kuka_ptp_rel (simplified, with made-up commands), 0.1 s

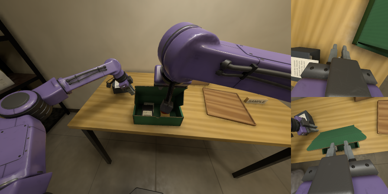R joints 135 27 92 107 -51 -109 113, 453 -15 257, 67 5 -74, 7 -100 0, 30. L joints 113 42 74 79 -42 -82 -19, 633 179 73, 26 -34 -90, -95 -28 -17, 18. Torso joints 495. Base. Head 9 40. Camera 134 14 461, 76 12 -64, 15 -99 0

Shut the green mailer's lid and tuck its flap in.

R: PTP_REL {A1 0.01, A2 -0.05, A3 -0.01, A4 -0.04, A5 0.01, A6 -0.01, A7 0.01}
R: GRIP(29.7)
L: PTP_REL {A1 -1.29, A2 -4.75, A3 0.90, A4 -4.64, A5 2.87, A6 -2.23, A7 -0.02}
